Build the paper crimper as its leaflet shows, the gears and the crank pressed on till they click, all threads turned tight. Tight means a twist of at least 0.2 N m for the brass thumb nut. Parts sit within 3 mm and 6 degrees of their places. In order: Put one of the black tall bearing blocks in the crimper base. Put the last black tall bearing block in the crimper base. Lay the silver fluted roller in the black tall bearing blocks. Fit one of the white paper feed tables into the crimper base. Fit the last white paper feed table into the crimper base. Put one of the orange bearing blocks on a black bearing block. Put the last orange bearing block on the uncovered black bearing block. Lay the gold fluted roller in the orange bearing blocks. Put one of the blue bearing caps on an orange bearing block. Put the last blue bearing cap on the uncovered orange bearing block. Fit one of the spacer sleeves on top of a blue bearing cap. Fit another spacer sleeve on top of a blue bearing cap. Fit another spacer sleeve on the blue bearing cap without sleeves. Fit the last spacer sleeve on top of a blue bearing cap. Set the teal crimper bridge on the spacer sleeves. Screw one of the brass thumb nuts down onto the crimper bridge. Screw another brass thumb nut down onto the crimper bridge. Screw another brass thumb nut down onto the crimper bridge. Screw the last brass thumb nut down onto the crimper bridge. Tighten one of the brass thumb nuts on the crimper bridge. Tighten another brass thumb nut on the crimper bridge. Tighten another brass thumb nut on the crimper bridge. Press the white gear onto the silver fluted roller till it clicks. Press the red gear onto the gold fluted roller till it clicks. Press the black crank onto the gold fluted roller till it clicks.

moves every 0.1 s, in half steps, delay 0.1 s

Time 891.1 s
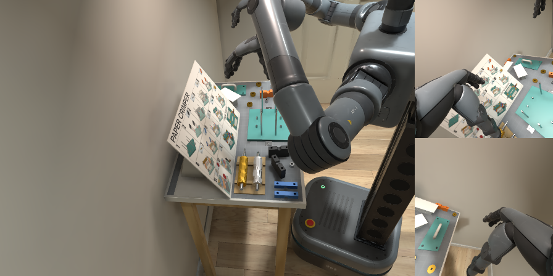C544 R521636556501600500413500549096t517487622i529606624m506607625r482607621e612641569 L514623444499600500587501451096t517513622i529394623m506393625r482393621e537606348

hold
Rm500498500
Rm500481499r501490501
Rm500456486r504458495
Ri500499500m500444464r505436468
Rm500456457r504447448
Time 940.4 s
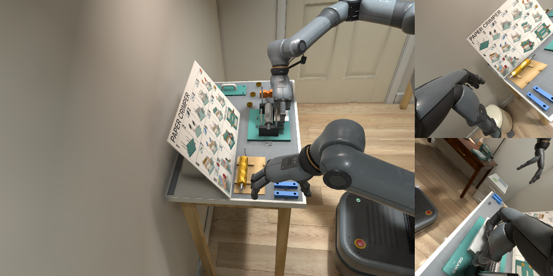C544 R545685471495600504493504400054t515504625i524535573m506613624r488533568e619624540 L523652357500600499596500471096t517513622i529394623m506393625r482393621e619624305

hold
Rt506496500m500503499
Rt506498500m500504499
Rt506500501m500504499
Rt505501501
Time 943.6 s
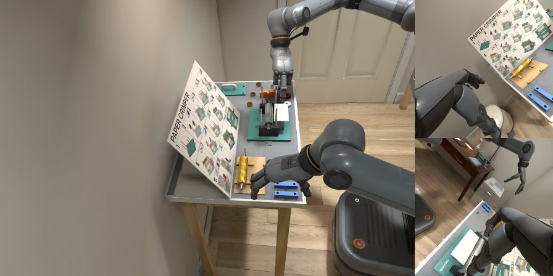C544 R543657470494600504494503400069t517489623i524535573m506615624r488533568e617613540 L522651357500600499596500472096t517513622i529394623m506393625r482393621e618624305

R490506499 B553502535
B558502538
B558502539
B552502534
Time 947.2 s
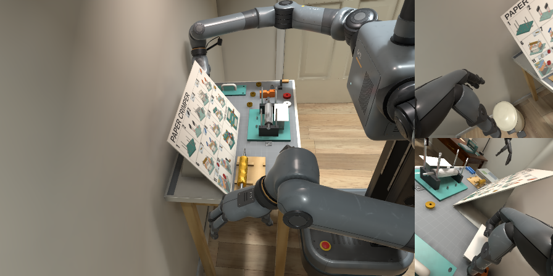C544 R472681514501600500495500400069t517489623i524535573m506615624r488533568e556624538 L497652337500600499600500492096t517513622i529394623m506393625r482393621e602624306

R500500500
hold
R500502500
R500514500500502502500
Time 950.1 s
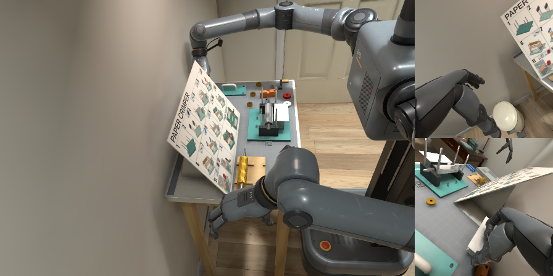C544 R473680517499600501494501400054t516504625i524535573m506614624r488533568e559624541 L497652337500600499600500492096t517513622i529394623m506393625r482393621e602624306

R525470527
R512484515
hold
R500500500
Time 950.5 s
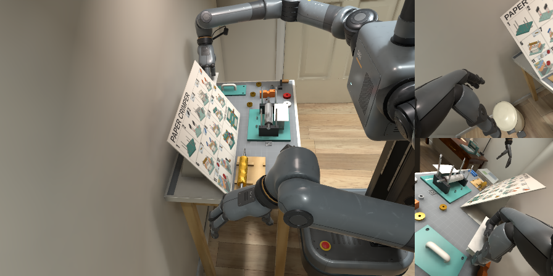C544 R479674523499600501494501400054t516504625i524535573m506614624r488533568e565620546 L497652337500600499600500492096t517513622i529394623m506393625r482393621e602624306

hold
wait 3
R500500498
hold
hold
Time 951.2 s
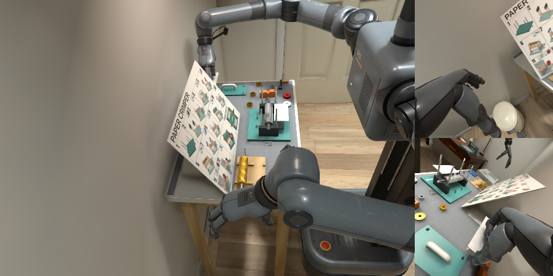C544 R479674523500600501494501400054t516504625i524535573m506614624r488533568e564620546 L497652337500600499600500492096t517513622i529394623m506393625r482393621e602624306

hold
B497500500
B486500500
B472500500
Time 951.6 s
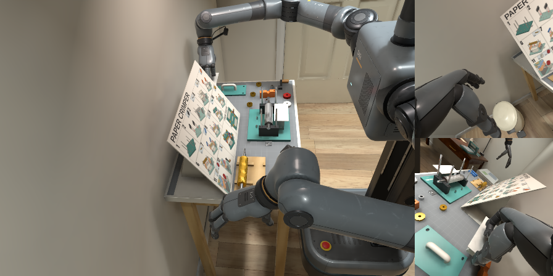C544 R480674523500600501494501400054t516504625i524535573m506614624r488533568e565620546 L498652337500600499600500492096t517513622i529394623m506393625r482393621e603624306

B458500499
B448500499
B442500499
B440500499
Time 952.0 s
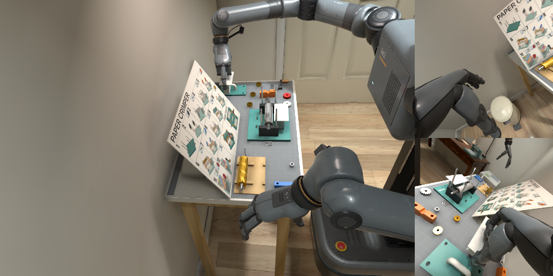C544 R502674521500600501494501400054t516504625i524535573m506614624r488533568e587620544 L521652335500600499600500492096t517513622i529394623m506393625r482393621e626624304

R500500500 B442500499
B448500499
B457500500
B470500500
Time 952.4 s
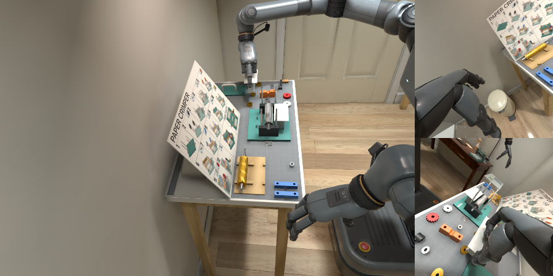C544 R523673519499600501494501400054t516504625i524535573m506614624r488533568e606620542 L542651333500600499600500492096t517513622i529394623m506393625r482393621e644624302

B484500500
hold
hold
hold
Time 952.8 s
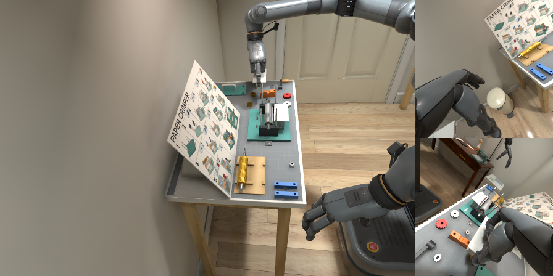C544 R529674519499600501494501400054t516504625i524535573m506614624r488533568e615620542 L547652333500600499600500492096t517513622i529394623m506393625r482393621e652624301

hold
hold
hold
hold
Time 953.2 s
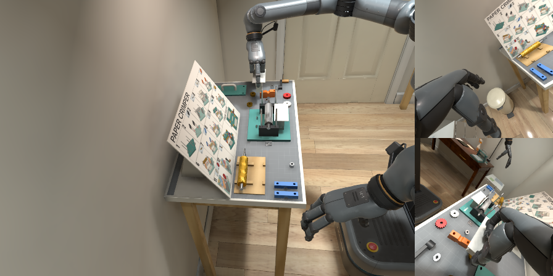C544 R529673519499600501494501400054t516504625i524535573m506614624r488533568e614620542 L547652332500600499600500492096t517513622i529394623m506393625r482393621e652624301

hold
hold
R500496496
R490480479
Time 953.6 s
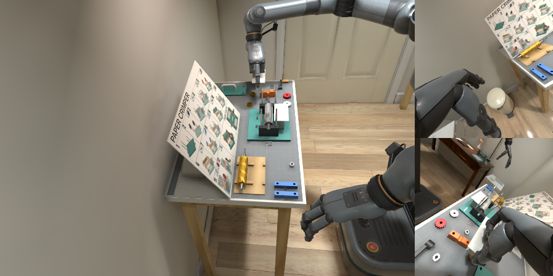C544 R529673518500600501494501400054t516504625i524535573m506614624r488533568e614620541 L547652332500600499600500492096t517513622i529394623m506393625r482393621e652624301

R479464458
R473454435
R473454417
R477460404e473482471
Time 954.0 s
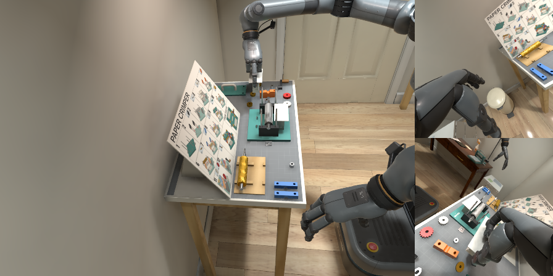C544 R523665505500600501494501400054t516504625i524535573m506614624r488533568e609618537 L547652332500600499600500492096t517513622i529394623m506393625r482393621e652624301

R483470399
R489484399500502500500
R493502400502506498500
R499528416
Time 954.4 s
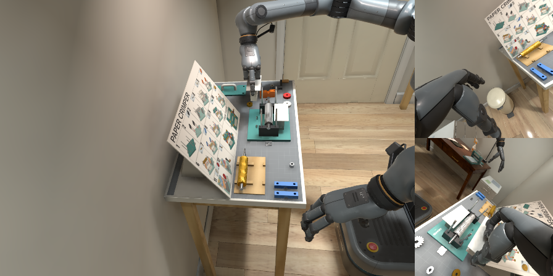C544 R521661486500600501493501400054t516504625i524535573m506614624r488533568e604616532 L547652332500600499600500492096t517513622i529394623m506393625r482393621e652624301

R505550435e487512487
R506562463498502500500
R505562487
R504556500
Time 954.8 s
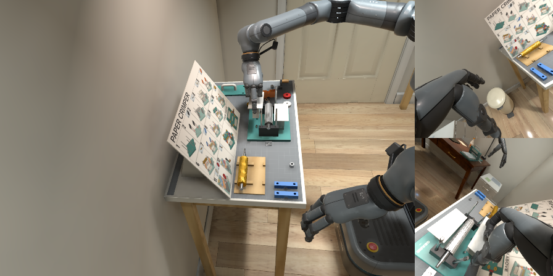C544 R521673474501600502490502400054t516504625i524535573m506614624r488533568e602620529 L547652332500600499600500492096t517513622i529394623m506393625r482393621e652625301

R502544502500500500500
R500524500
hold
hold
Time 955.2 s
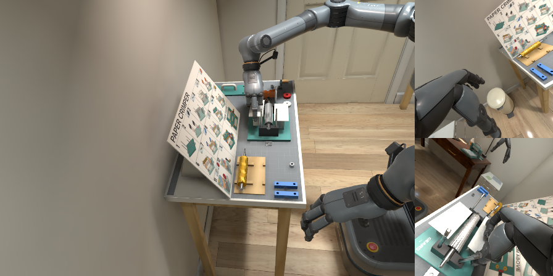C544 R521680474501600502490502400054t516504625i524535573m506614624r488533568e602623529 L547652332500600499600500492096t517513622i529394623m506393625r482393621e652625301

hold
R500500502
hold
R500502500500498500500
R498508500500494502500
